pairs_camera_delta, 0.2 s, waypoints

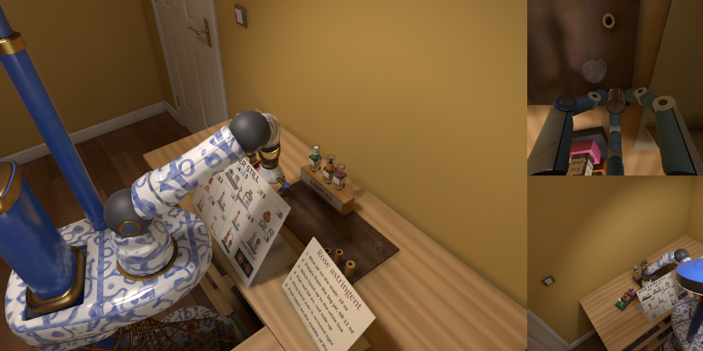R 28 72 1317, 5 74 67, -99 10 -3, 30, tips 0 -22 147, 20 12 147, -20 12 147. Base. Camera 978, -4 -74 -68

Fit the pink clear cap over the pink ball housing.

position x=+0 y=+0 z=+0 grip=-8 thumb thumb_x=+0 thumb_y=+5 thumb_z=+0 index index_x=-4 index_y=-3 index_z=+0 middle middle_x=+4 middle_y=-2 middle_z=+0 | base forward=+0 left=+0 turn_left=+0.0
